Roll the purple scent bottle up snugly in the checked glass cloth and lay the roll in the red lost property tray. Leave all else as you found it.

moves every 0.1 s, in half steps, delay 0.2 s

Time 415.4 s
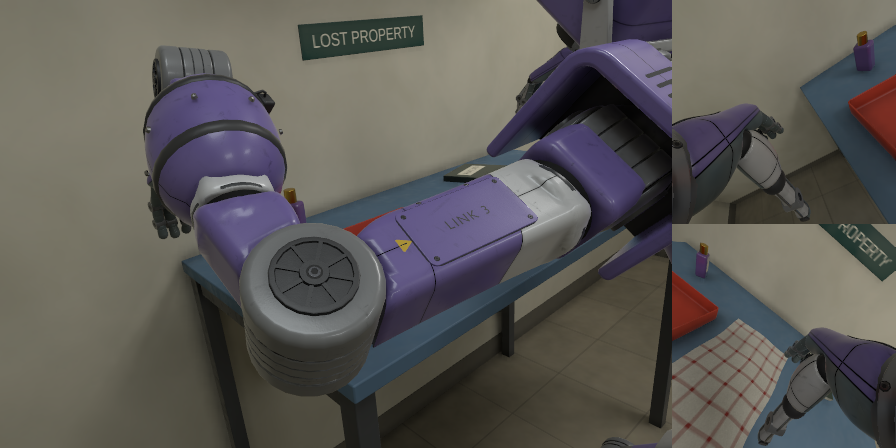C519 R604543502500600500432500574096t515488623i521606624m504606625r487607622e684535483 L448551398500600500568500426096t515512623i521394624m504394625r487393622e491541323

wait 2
R499500502
R500502506497498501500
R498504512494498504500
R496504516494498506500e497520503
R496504518494496506500e492520505
R493506521493494508500e489524507
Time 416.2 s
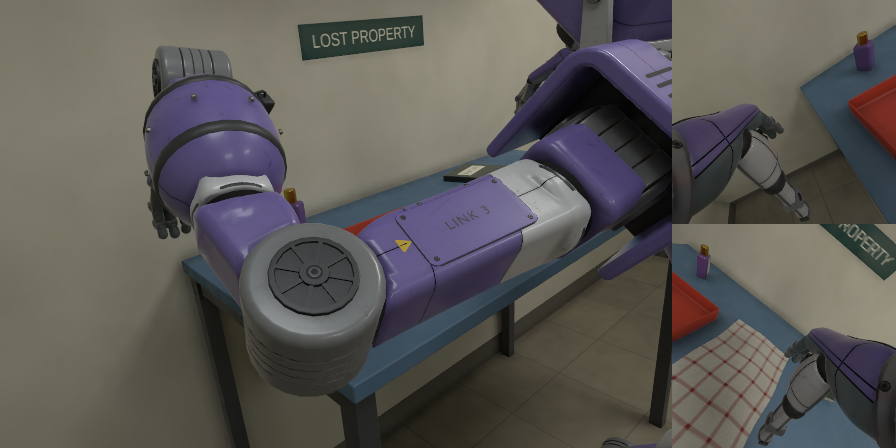C519 R604544504498600497432501573096t515488623i521606624m504606625r487607622e684537483 L448551398500600500568500426096t515512623i521394624m504394625r487393622e491541323

R489510526490492509500e489526507
R483512528490490509500e483528511
R476512530490488511500e477532515
R470514530490486511500e472532518
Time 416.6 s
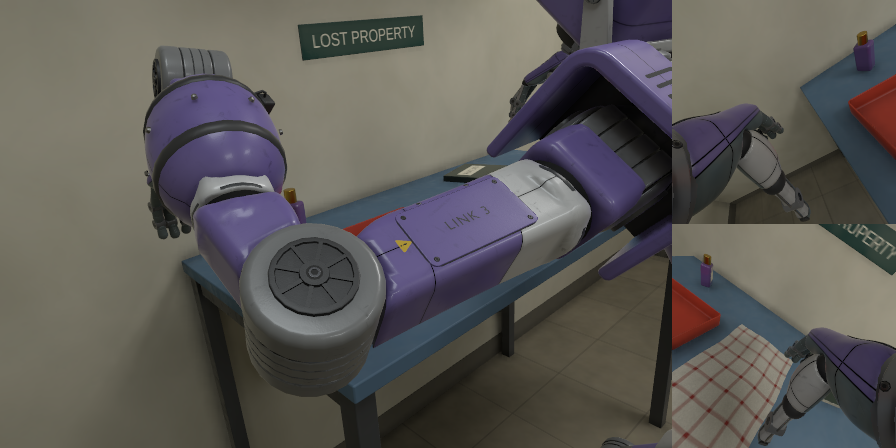C519 R602545508493599492429501570096t515488623i521606624m504606625r487607622e682541484 L448551398500600500568500426096t515512623i521394624m504394625r487393622e491541323

R464516529490484511500e467530520
R456514529492482510500e461524524
R447516528494480511500e454520528
R439512527497478509500e449516528
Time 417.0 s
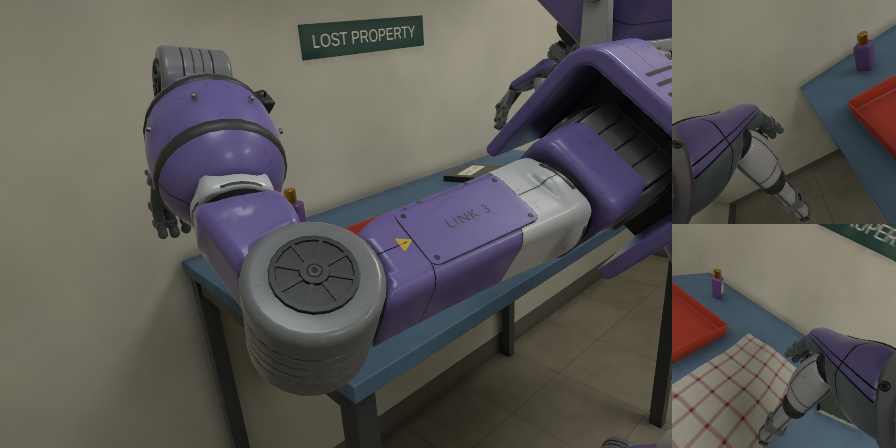C519 R595548514486597482421500561096t515488623i521606624m504606625r487607622e674548489 L448551398500600500568500426096t515512623i521394624m504394625r487393622e491541323

R434510523499476508500e445510529
R433508520501478504500e447494530
R427506518503476503500e445490529
R428502516506478500500e443480528
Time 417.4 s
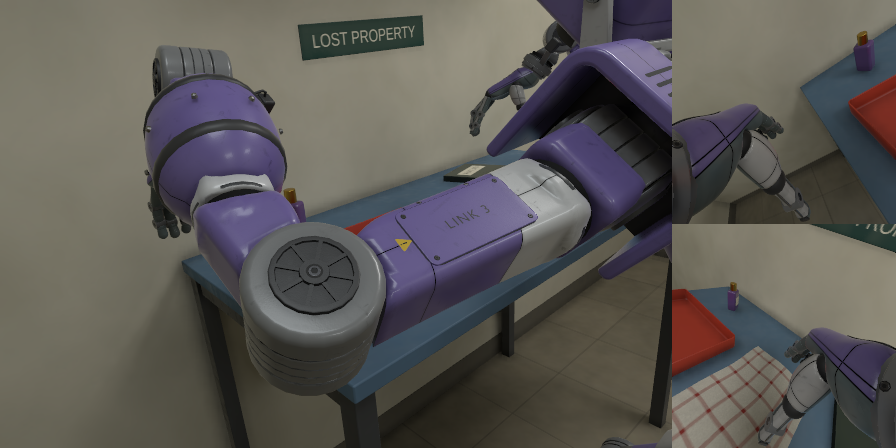C519 R584550519484596477413497549096t515488623i521606624m504606625r487607622e666550494 L448551398500600500568500426096t515512623i521394624m504394625r487393622e491541323

R429498515509478499500e444476524
R436496513511480498500e448470521
R440492512514482497500e451466518
R447490513517484495500e458460515
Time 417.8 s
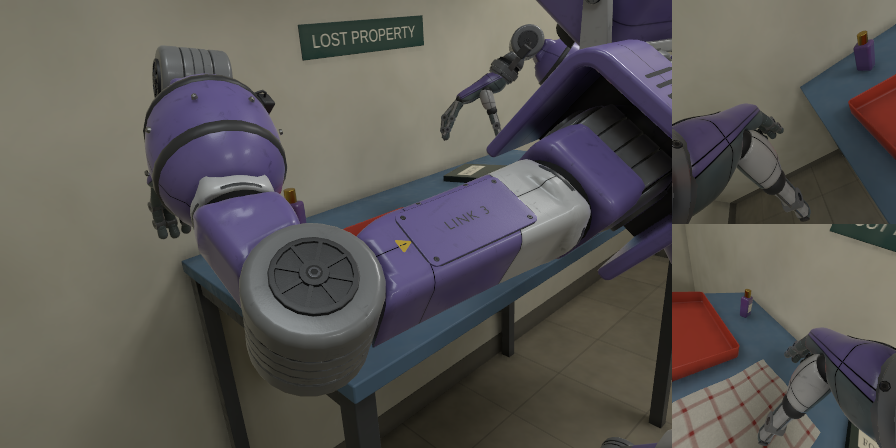C519 R568551523488597478406496533096t515488623i521606624m504606625r487607622e653546500 L448551398500600500568500426096t515512623i521394624m504394625r487393622e491541323

R455488513517486495500e459458513
R461488514515488495500e465462509
R467486514515490495500e470462506
R474486512515492495500e480462503
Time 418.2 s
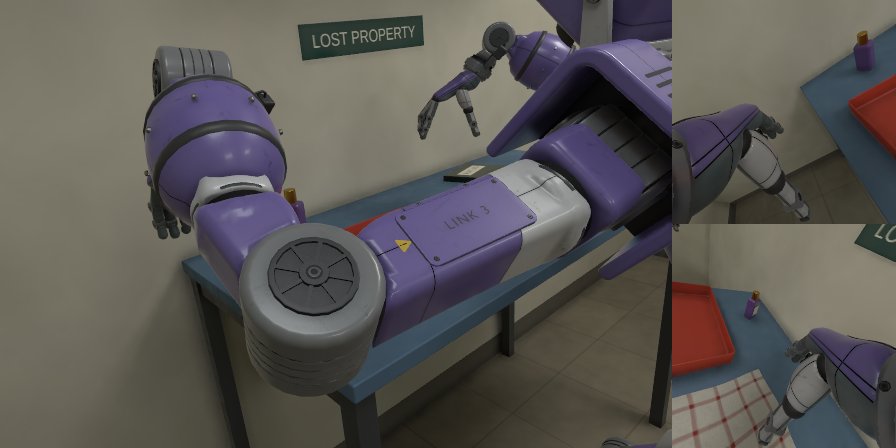C519 R556549526495599488402497519096t515488623i521606624m504606625r487607622e641536504 L448551398500600500568500426096t515512623i521394624m504394625r487393622e491541323

R481488510512494496500e482470502
R488490510510496497500e482478502
R491492507508498496500e489484500
R496496505e498490499
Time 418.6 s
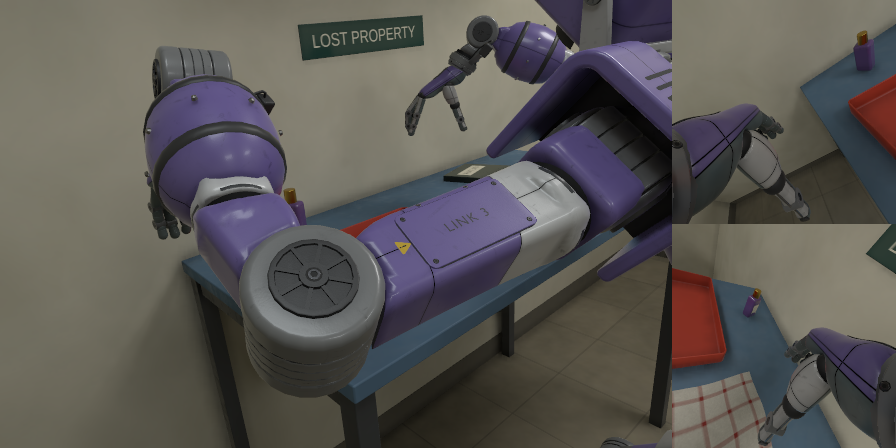C519 R551546529499600497401499513096t515488623i521606624m504606625r487607622e637530505 L448551398500600500568500426096t515512623i521394624m504394625r487393622e491541323

hold
hold
hold
hold
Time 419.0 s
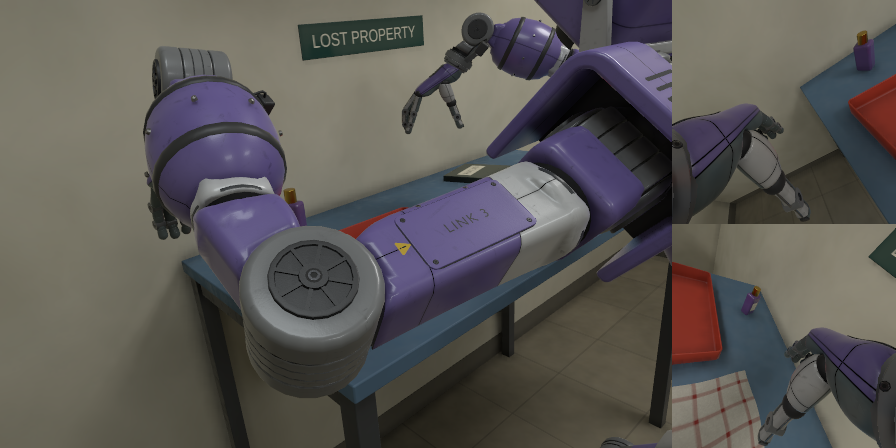C519 R550545530500600500401500513096t515488623i521606624m504606625r487607622e636529505 L448551398500600500568500426096t515512623i521394624m504394625r487393622e491542323

R498514499t500502501i500498501m500497500r500497500 L502502513503498497500t500498501i500502501m500503500r500503500
R498530499t500508501i500492501m500492500r500492500 L503506527508496495500t500492501i500508501m500508500r500509500
R500548500t500511501i500489501m500488500r500488500 L504510546514492490500t500489501i500511501m500512500r500512500
R500558500t500512500i500487500m500488500r500488500 L508514565519488488500t500488500i500513500m500512500r500512500
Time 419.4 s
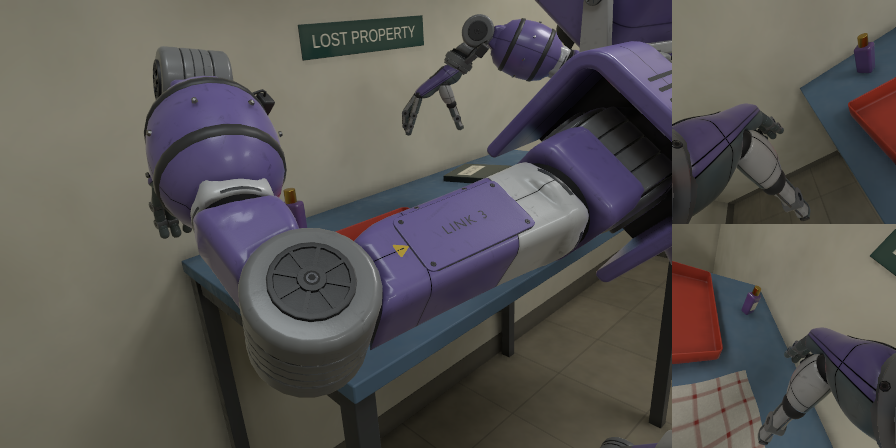C519 R550548530500600500401500513096t515491624i521602625m504603625r488603622e637530505 L448552401502600503569501427096t515509624i521398625m504397625r488397622e490543325

R499564502t500512500i500489500m500488500r500488500 L509516580524486485500t500495501i500502500m500501500r500505500
R499562502t500513500i500489500m500488500r500488500 L511516587527484484500t500481501i500509501m500505500r500505500
R500550500t500513500i500488500m500488500r500488500 L510518589528484482500t500497500i500503500
R501534498t500505500i500498500m500499500r500495500 L512518590528484482500t500488499i500507500r500502500
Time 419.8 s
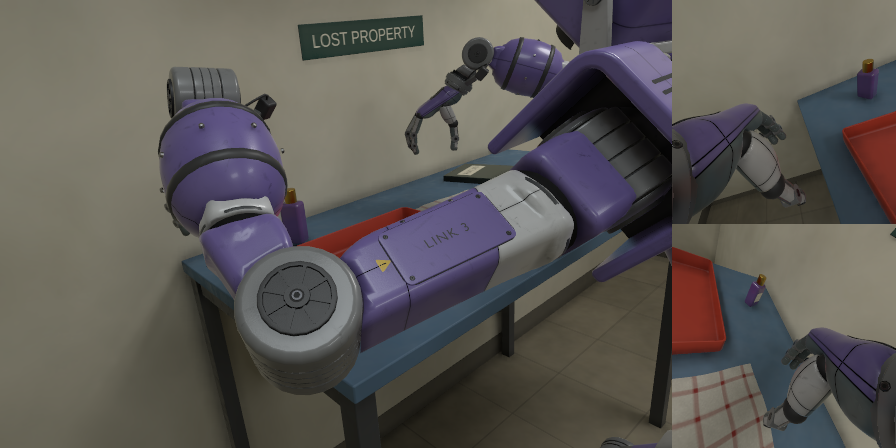C519 R550559530500600500401500513069t515505624i521588625m504589625r488589622e639534504 L450554415510598517575504434077t515499625i521407626m504406625r488407622e488549332

R500516500t501517498i500492499m500496499r500496500 L511518587528484482500t500506499i500497499
Rt500502500i500497500m500496500r500497500 L512518585528482482500i500498500
R500500500t500507500i500494500m500495500 L512520585527482484500
Rt501518496i500487498m500491499 L513520588527484484500
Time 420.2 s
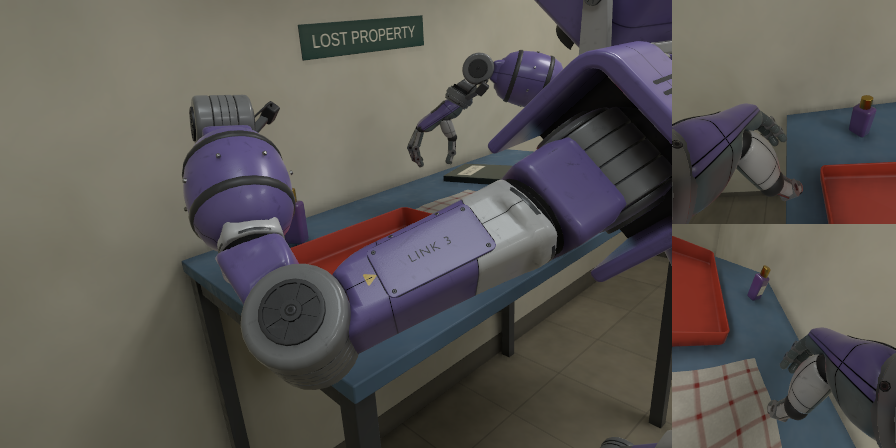C519 R550565530500600500401500513043t516521624i521577625m504580625r488579622e641538504 L453558437520589540584506446067t515493625i521411626m504410625r488410622e486559346

Rt500497500i500501500m500499500 L512522590530484483500
L512522590530484483500
Rt499487502 L513520588527484484500
Ri500502500 L513518588527484484500
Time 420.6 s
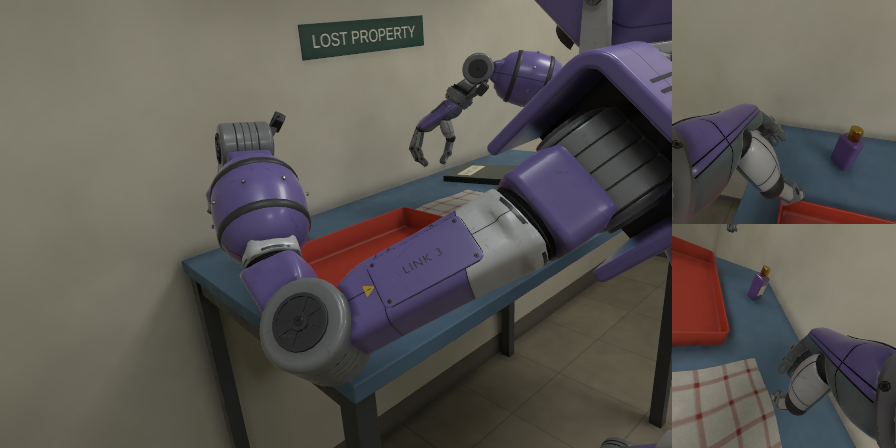C519 R550565530500600500401500513034t516525623i521573625m504575625r488578622e641538504 L455562454524578558590505456070t515495624i521411626m504411625r488410622e488566355

L512518579524484485500
L510516565522488487500
L508512548516492491500
L504508529510494495500e511508517
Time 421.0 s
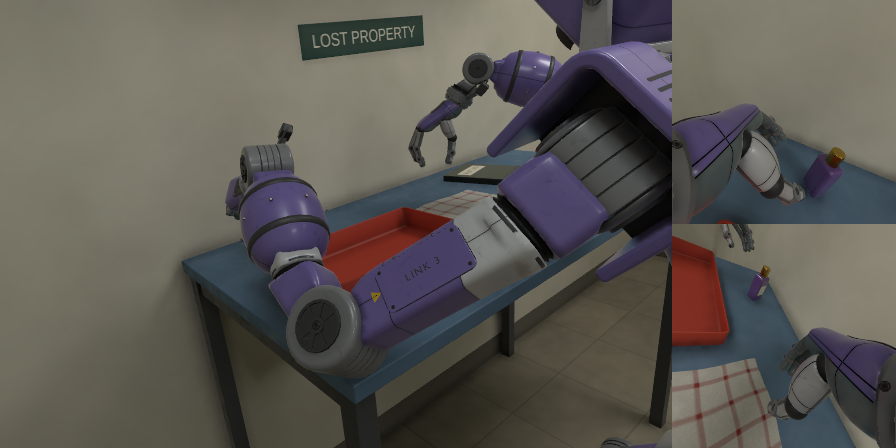C519 R550565530500600500401500513046t515517624i521577625m504577625r488578622e641538504 L458565474525561575594501467070t515495624i521411626m504411625r488410622e493576370

L502502513
hold
hold
hold
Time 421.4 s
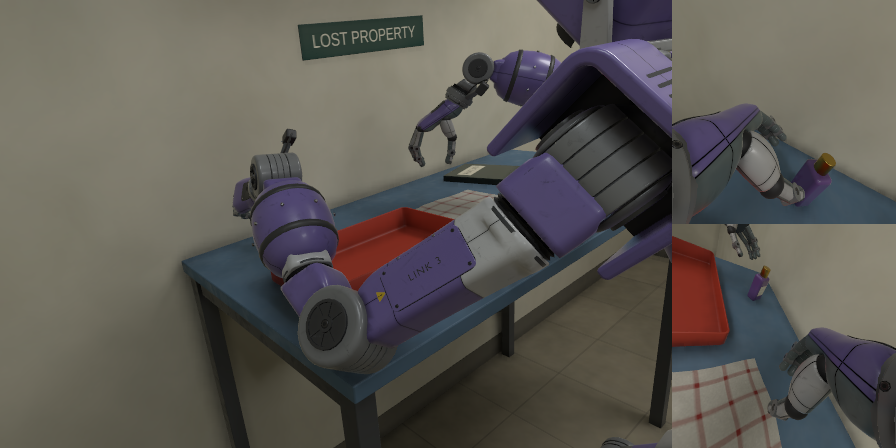C519 R550565530500600500401500513046t515516624i521577625m504577625r488578622e641537504 L459566478525557578595500470070t515495624i521411626m504411625r488410622e495577372

L503512510500502500500
L505524521500504500500
L507536532501506498500
L510538538501508498500
L512538538500506500500
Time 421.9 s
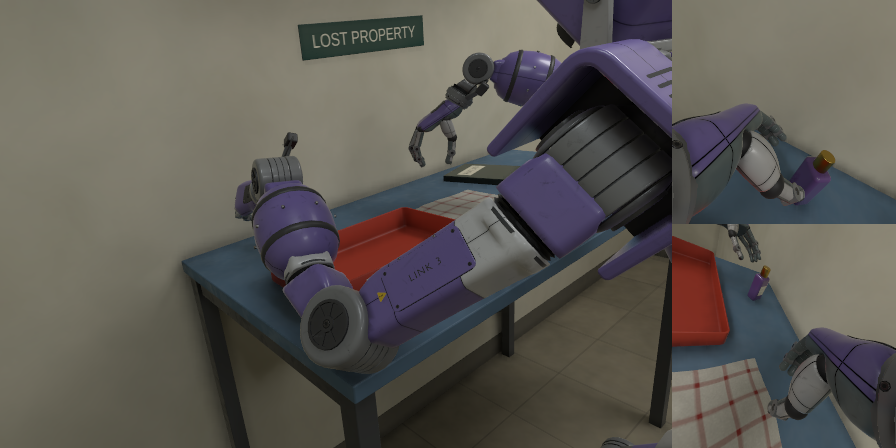C519 R550565530500600500401500513046t515516624i521577625m504577625r488578622e641537504 L459568480526557578595500468070t515495624i521411626m504411625r488410622e496578373

L510536536499504502500
L512532536
L513528535
L514524533
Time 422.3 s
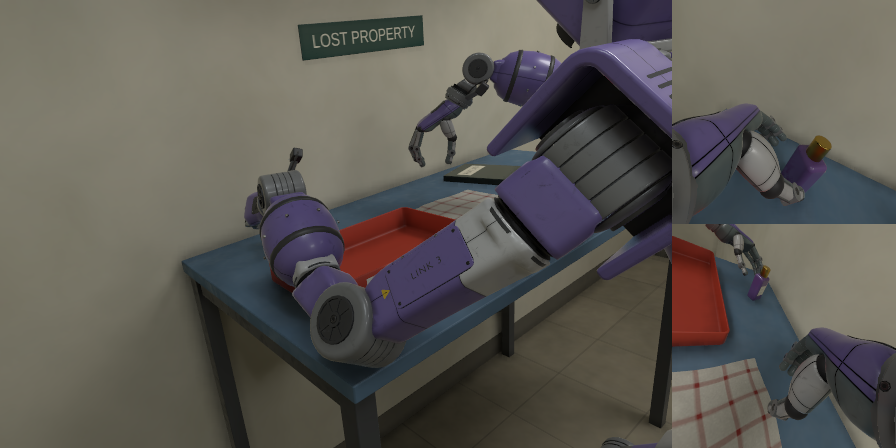C519 R550565530500600500401500513046t515516624i521577625m504577625r488578622e641537504 L462576488529557577593500464070t515495624i521411626m504411625r488410622e498579378

L515526529
L497502501500500500500
hold
hold
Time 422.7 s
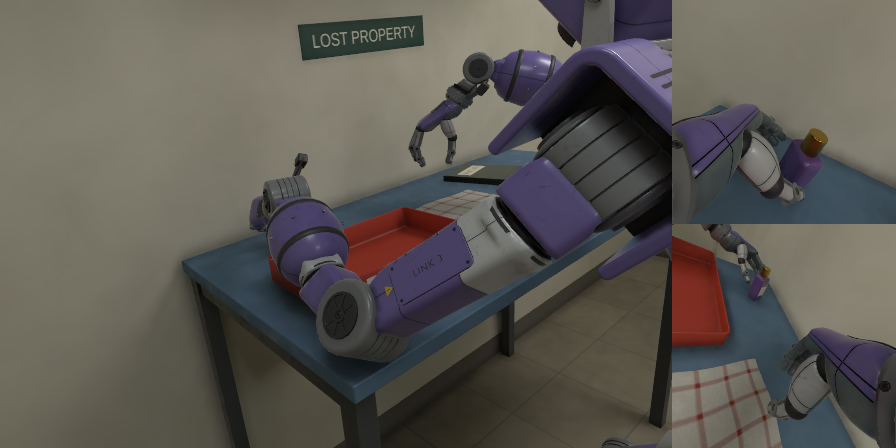C519 R550565530500600500401500513046t515516624i521577625m504577625r488578622e641537504 L462579491529557577593501464070t515495624i521411626m504411625r488410622e499580381

hold
hold
L499502502e493494495
Le487486489
Le484482486
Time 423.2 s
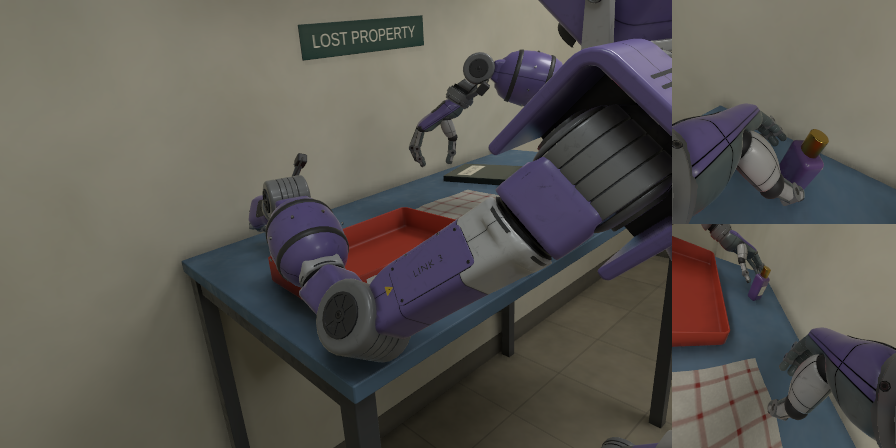C519 R550565530500600500401500513046t515516624i521577625m504577625r488578622e641537504 L462578491529557577593501464070t515495624i521411626m504411625r488410622e499580381

hold
hold
hold
hold
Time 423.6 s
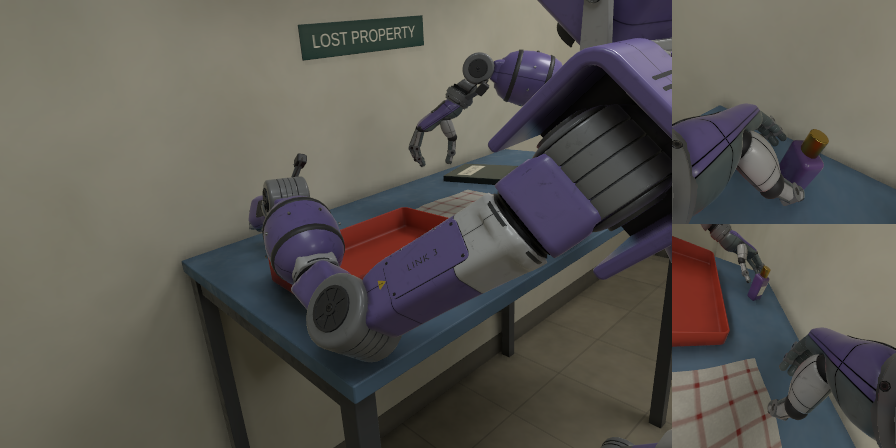C519 R550565530500600500401500513046t515516624i521577625m504577625r488578622e641537504 L462579492529557577593501464070t515495624i521411626m504411625r488410622e497577379

hold
L500500500e493492495
Le478474484
L500498500e468458476
Le465450474
Le467448480
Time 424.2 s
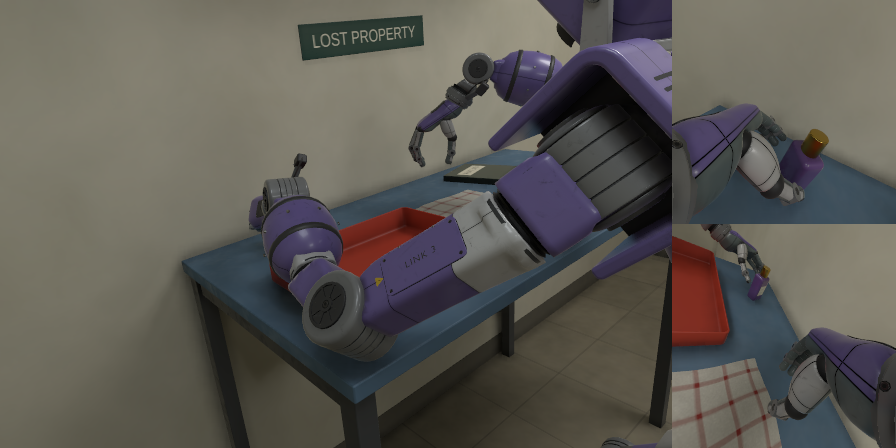C519 R550565530500600500401500513046t515516624i521577625m504577625r488578622e641537504 L462579492529557577593501464070t515495624i521411626m504411625r488410622e493573376

Le472450483
L500500500e475448487
Le478448490
Le481448493
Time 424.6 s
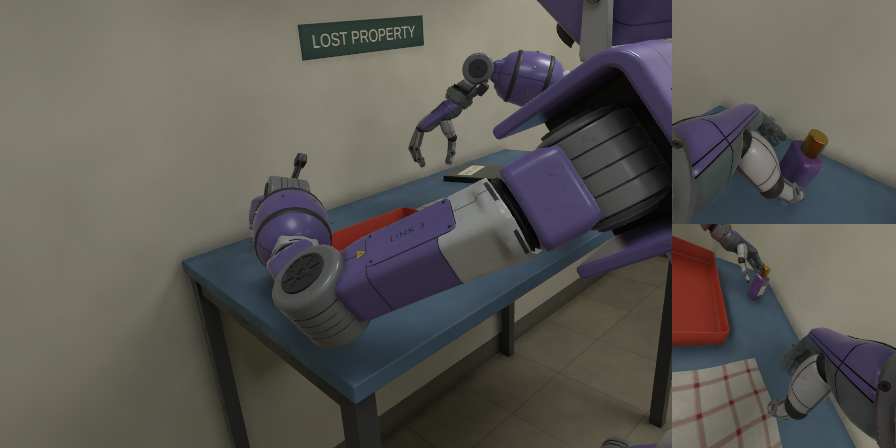C519 R550565530500600500401500513046t515516624i521577625m504577625r488578622e641537504 L462578492529557577593501464070t515495624i521411626m504411625r488410622e487562373

Le484448496
R500500500 Le486450497
Le489454502
Le490452503
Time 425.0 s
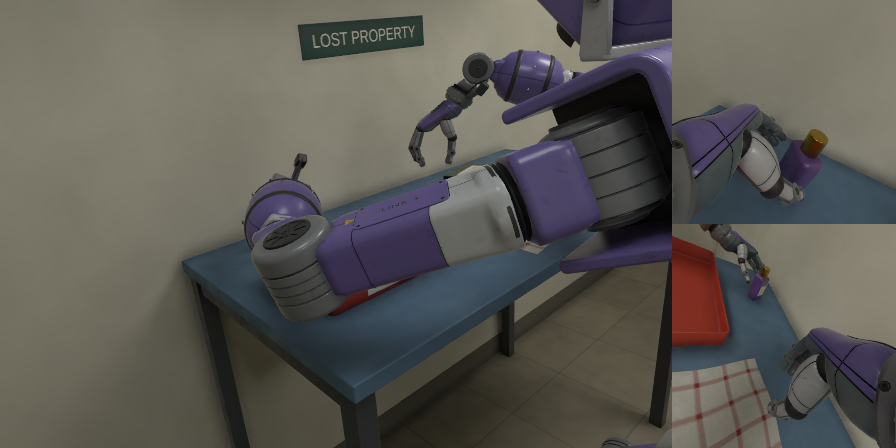C519 R550565530500600500401500513046t515516624i521577625m504577625r488578622e641537504 L462579492529557577593501464070t515495624i521411626m504411625r488410622e483551372

Le494460506
hold
hold
hold
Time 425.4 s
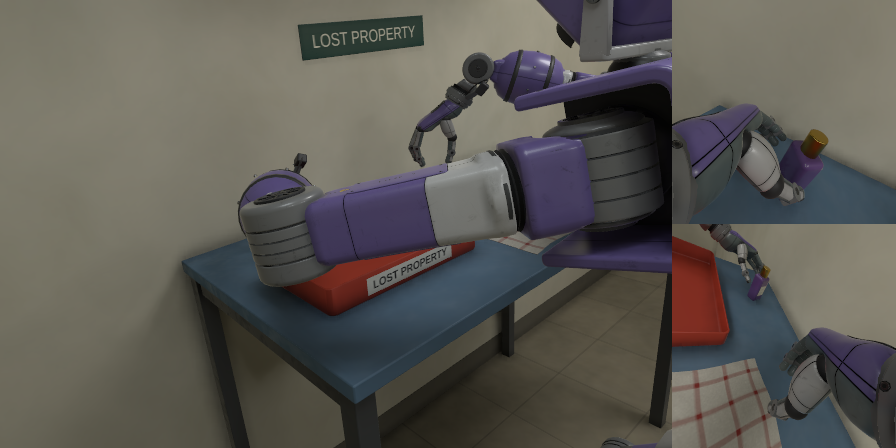C519 R550565530500600500401500513046t515516624i521577625m504577625r488578622e641537504 L462579492529557577593501464070t515495624i521411626m504411625r488410622e482544372

L506506506500498500500
L510512514500496500500
L513516517500494500500
L512516515498494499500
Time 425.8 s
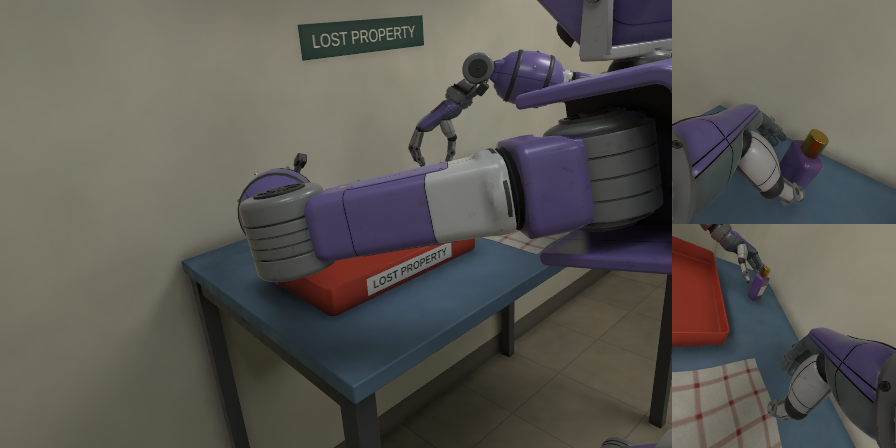C519 R550565530500600500401500513046t515516624i521577625m504577625r488578622e641537504 L463579492528557577594501465070t515495624i521411626m504411625r488410622e482545373

hold
hold
L500500500
Lt500497500i500501500m500503500r500503500
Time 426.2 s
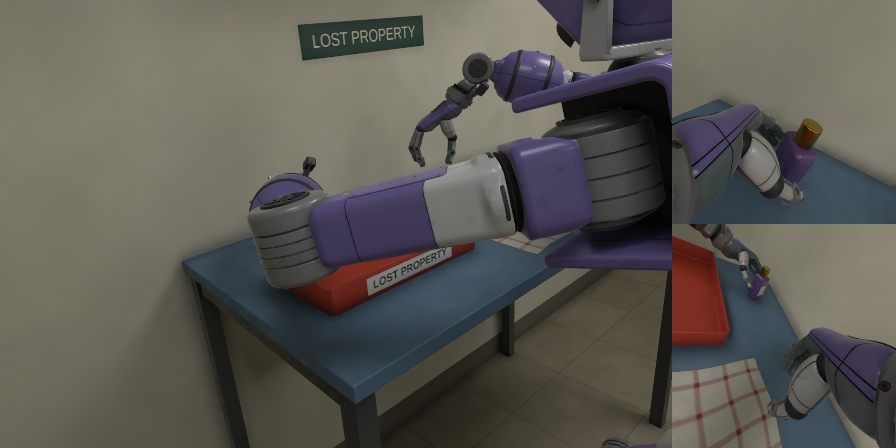C519 R550565530500600500401500513046t515516624i521577625m504577625r488578622e641537504 L464582495526558577595500468070t515495624i521411626m504411625r488410622e483547375

Lt500495500i500503500m500505500r500505500
Lm500505500r500505500
Lt500495500i500503500m500505500r500505500
Lt500496500i500503500m500505500r500505500
Lt500496500i500504500m500505500r500505500
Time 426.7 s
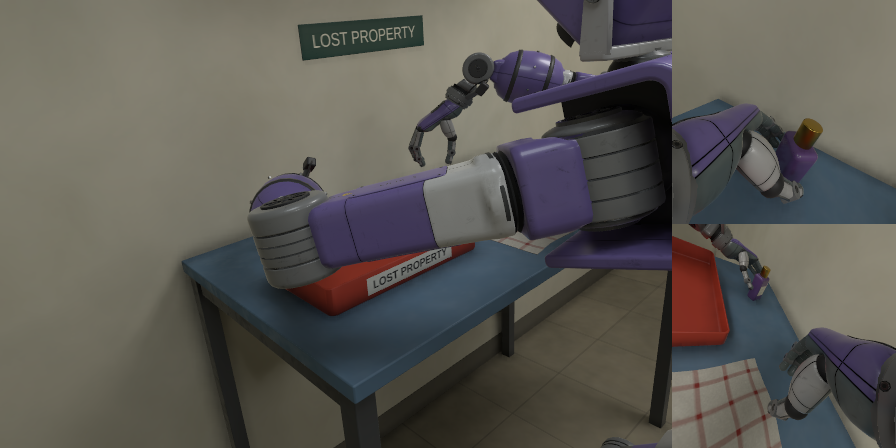C519 R550565530500600500401500513046t515516624i521577625m504577625r488578622e641537504 L465582495526558577595500468062t515491624i521413626m504415625r488415622e483547375

Lt500496500m500505500r500505500
Lt500496500i500504500m500505500r500505500
Lt500496500i500504500m500505500r500505500
Lt500496500i500504500m500505500r500505500
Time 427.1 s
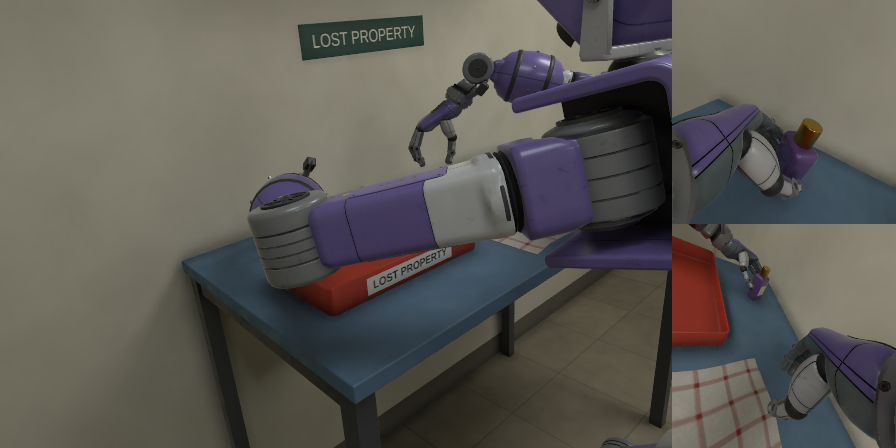C519 R550565530500600500401500513046t515516624i521577625m504577625r488578622e641537504 L465582495526558577595500468053t515487624i521417626m504421625r488420622e483547375

Lt500501500i500505500m500501500r500505500
Li500505500r500505500
Li500506500r500505500
Li500506500r500499500
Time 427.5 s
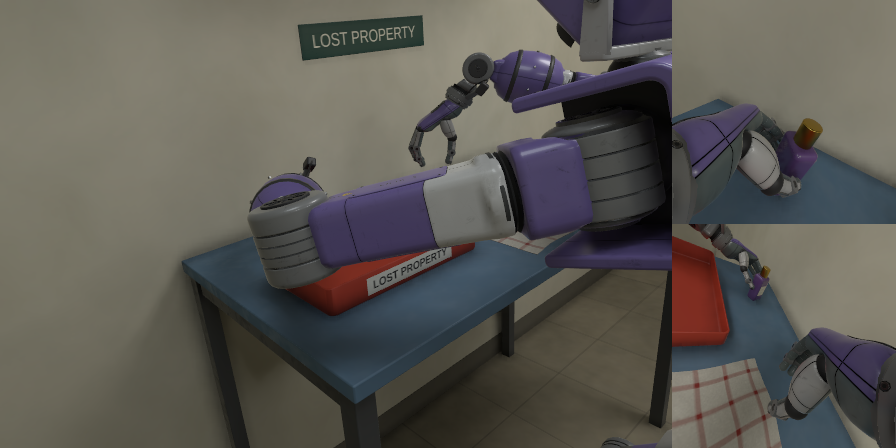C519 R550565530500600500401500513046t515516624i521577625m504577625r488578622e641537504 L465582495526558577595500468047t515485625i521422626m504424626r488426622e483547375

Lt500499500i500502500r500501500
Lt500489499i500505499m500503499r500501500
Lt501480497i500509498m500506499
Lt502475495i500513497m500507498r500503499
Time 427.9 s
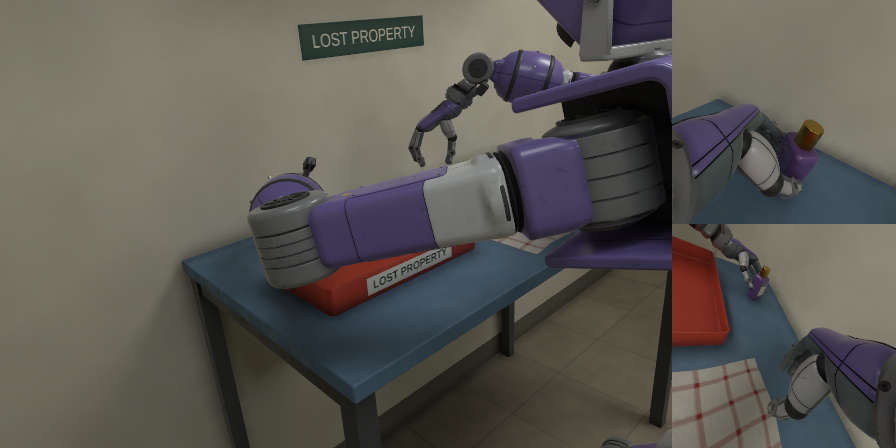C519 R550565530500600500401500513046t515516624i521577625m504577625r488578622e641537504 L465582495526558577595500468045t515485624i521427626m504425625r488430622e483547375

Lr500504499
Lt502475495i499515496m500508498
Lt501475495
hold
hold
